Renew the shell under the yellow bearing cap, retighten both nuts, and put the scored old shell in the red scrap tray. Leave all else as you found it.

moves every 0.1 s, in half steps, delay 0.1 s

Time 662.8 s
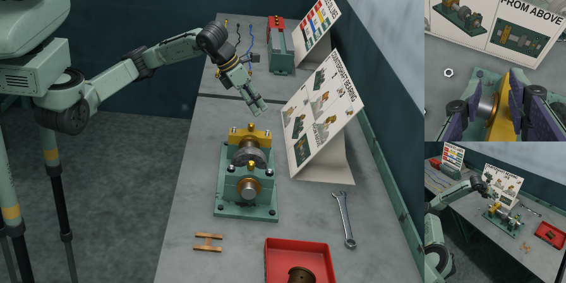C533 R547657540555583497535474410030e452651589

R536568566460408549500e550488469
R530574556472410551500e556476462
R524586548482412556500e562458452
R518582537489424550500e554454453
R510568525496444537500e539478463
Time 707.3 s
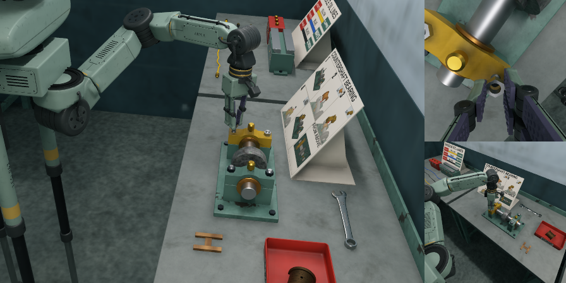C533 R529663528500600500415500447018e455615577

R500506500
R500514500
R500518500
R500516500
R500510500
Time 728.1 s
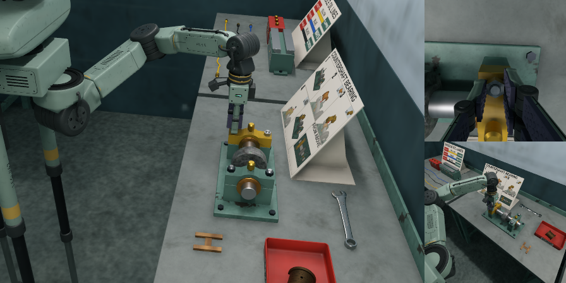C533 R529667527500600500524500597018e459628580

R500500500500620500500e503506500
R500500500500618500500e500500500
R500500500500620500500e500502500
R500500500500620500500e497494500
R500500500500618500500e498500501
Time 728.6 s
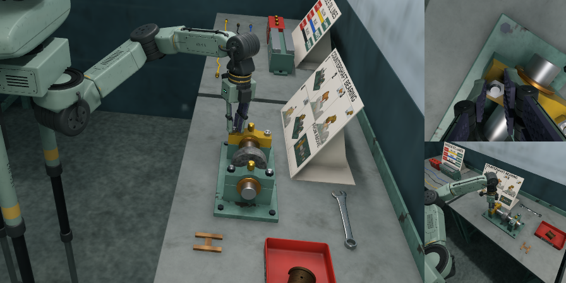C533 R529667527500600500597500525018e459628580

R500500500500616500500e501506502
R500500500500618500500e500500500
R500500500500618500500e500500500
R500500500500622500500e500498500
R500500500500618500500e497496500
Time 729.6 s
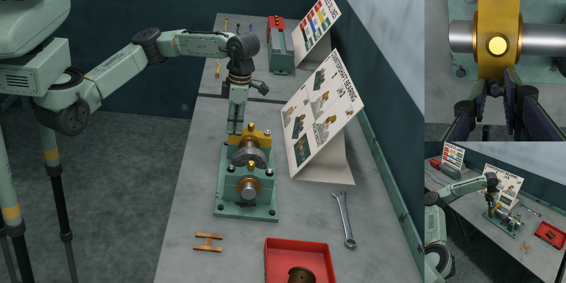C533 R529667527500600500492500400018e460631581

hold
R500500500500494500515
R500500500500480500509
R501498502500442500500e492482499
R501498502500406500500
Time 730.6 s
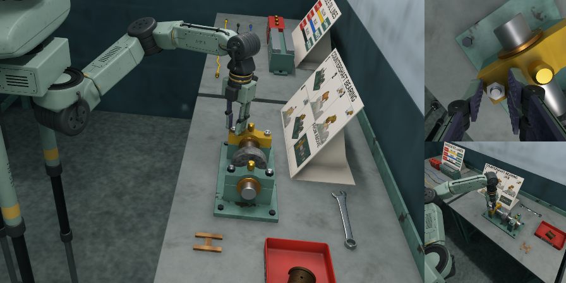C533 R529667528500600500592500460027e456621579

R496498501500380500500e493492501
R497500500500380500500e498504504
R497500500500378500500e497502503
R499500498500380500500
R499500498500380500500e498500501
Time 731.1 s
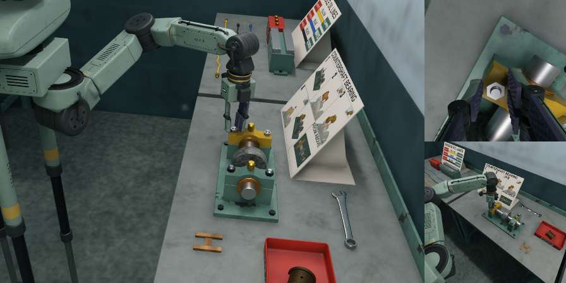C533 R529667528500600500579500561027e455619579

R499500498500378500500
R497502497500380500500e501504502
R497500497500378500500
R499500496500380500500e504510502
R500498497500378500500
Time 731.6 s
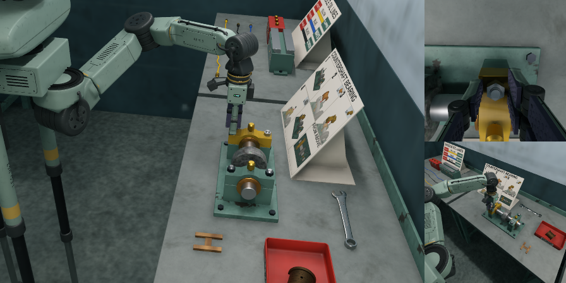C533 R528667527500600500483500599027e455619579

R503500497500378500500e504506499
R503500497500380500500
R503500497500380500500e506506501
R502500499500380500500
R503500500500378500500e504508502
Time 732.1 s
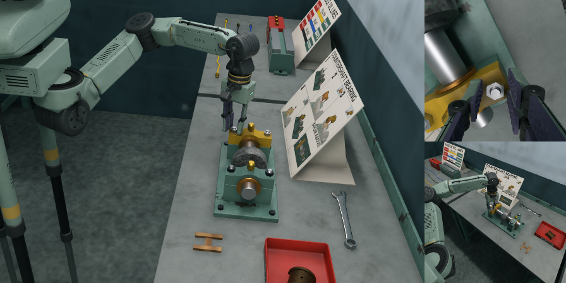C533 R529667527500600500405500532027e456619579

R503500500500378500500
R503500500500386500500
R501500502500428500500
R500500500500470500500
hold
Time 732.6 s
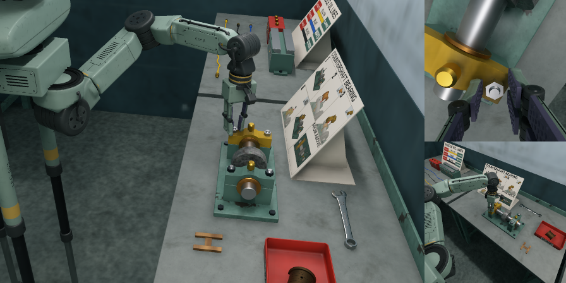C533 R529667527500600500410500457027e456617578

hold
R500500500500502500472
hold
hold
hold
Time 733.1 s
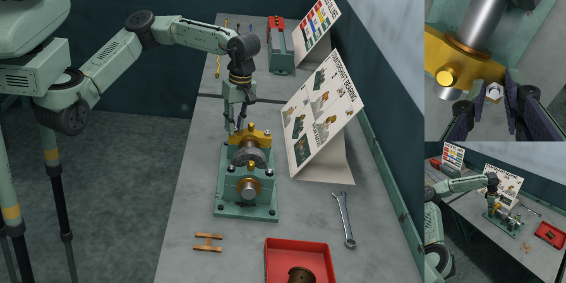C533 R529667527500600500409500458019e456617578

hold
hold
R500500500500506500500
R499500498500544500500
R499500498500586500500
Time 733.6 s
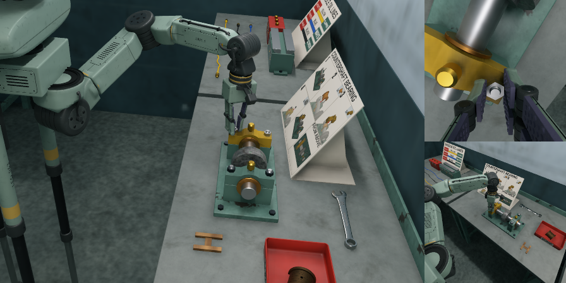C533 R529667527500600500405500469018e456619578

R497500500500608500500e512534508
R497500500500614500500
R498500501500614500500e508528506
R498500501498614501500
R498500501500612500500e511530504
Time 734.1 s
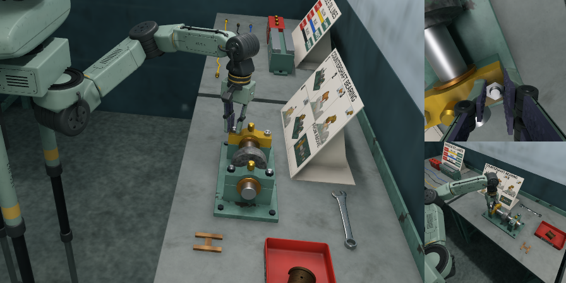C533 R529667527500600500422500563018e459627580

R498500501500614500500e501506502
R500500503500614500500e496496501
R500500503500614500500e498500501
R500500503500612500500e496494501
R501500502500614500500e498500501
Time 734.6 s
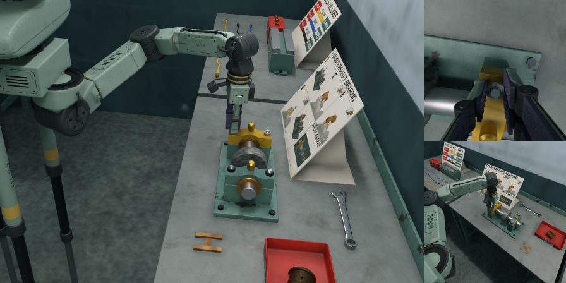C533 R528667527500600500512500599018e459628581

R501500502500614500500e500500500
R501500502500616500500e500498500
R501500502500616500500e503504500
R503500500500616500500e499496498
R503500500500614500500e499496498
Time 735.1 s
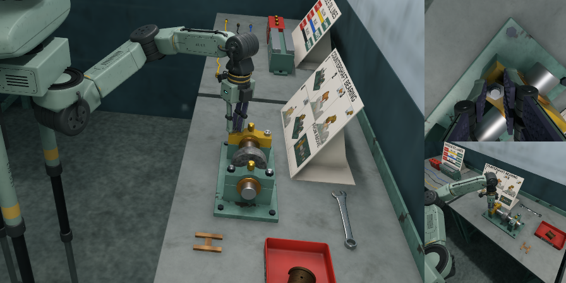C533 R529668528500600500591500541018e459628581

R503500500500614500500e502500499
R503500500500612500500e502498499
R503500500500610500500e506504498
R502500499500590500500
R502500499500566500500e507512499
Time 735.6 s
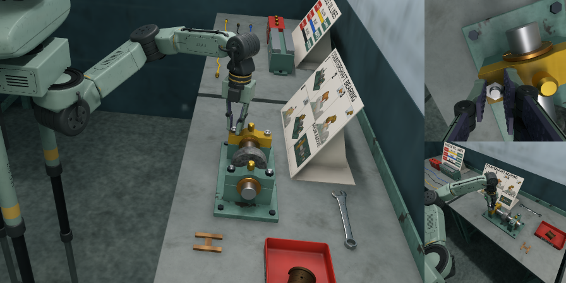C533 R529668528500600500587500451018e460630581

R502500499500552500500e499492498
R502500499500544500500e493480498
R502500499500536500500
R500500500500526500500
R500500500500516500500
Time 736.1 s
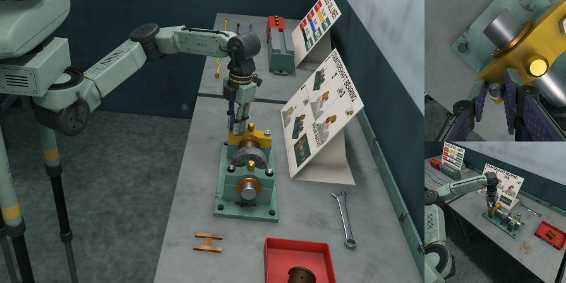C533 R530668528500600500564500423020e459628580

hold
hold
R500500500500502500514
R500500500500502500509
hold
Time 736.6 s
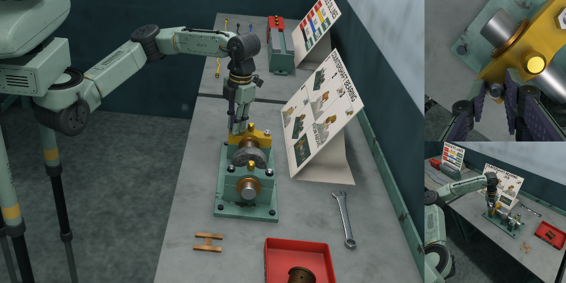C533 R530667528500600500562500422026e459628580

hold
R502498499
R502478499e498484494
R500456500e497472490
R500444500e498470488
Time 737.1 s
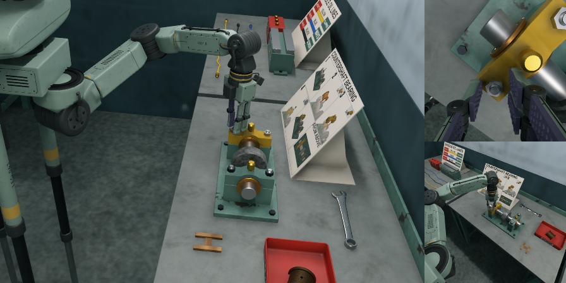C533 R530663528500600500562500421029e459626579

R500448500e501476489
R500470500
hold
hold
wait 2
R482484497500512482540
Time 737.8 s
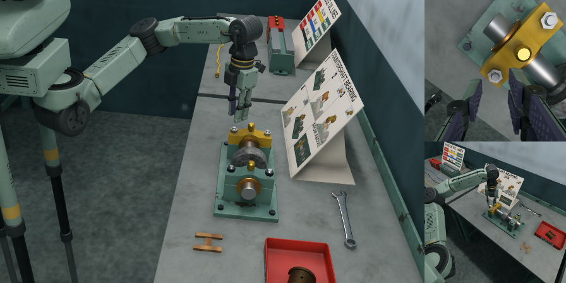C533 R530656528500600500562500421029e459622578

R464468494500528462540
R445452493505546439540e398520568
R438448491511560429540e385534568
R427446490521568431540e386546563
R421446489530566442540e406548546
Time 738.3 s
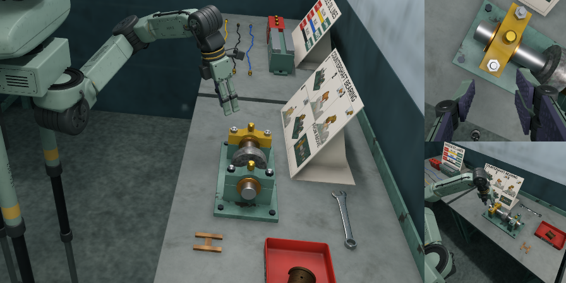C533 R518647526543590498526485404054e436628592

R436464491528548464500e439532527
R452486492519530485500
R476498496509514498500
hold
R500500500
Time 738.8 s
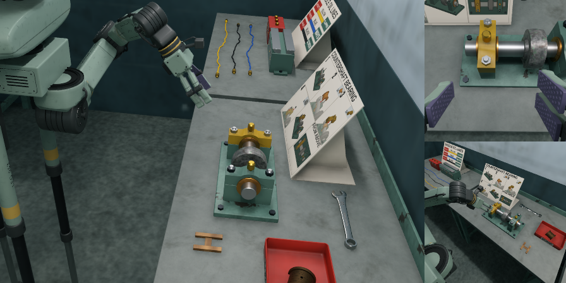C533 R505640524562579496493500400089e427633596

hold
hold
R500500500500502500500
hold
hold
hold
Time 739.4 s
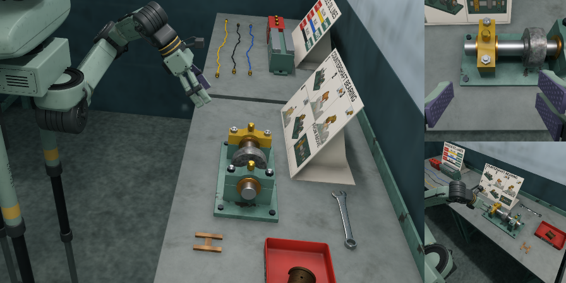C533 R505640524561579495492500400089e427634596

hold
hold
hold
hold
hold
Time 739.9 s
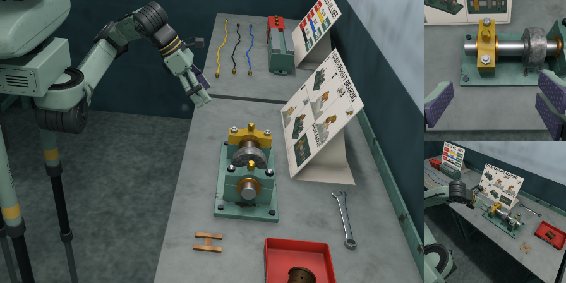C533 R505640524561579495492500400089e427634596

hold
hold
hold
hold
hold
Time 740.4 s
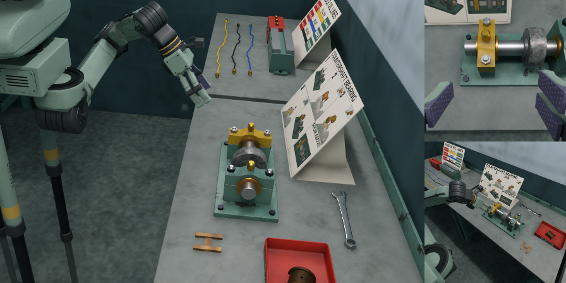C533 R505640524561579495492500400089e427634596

done
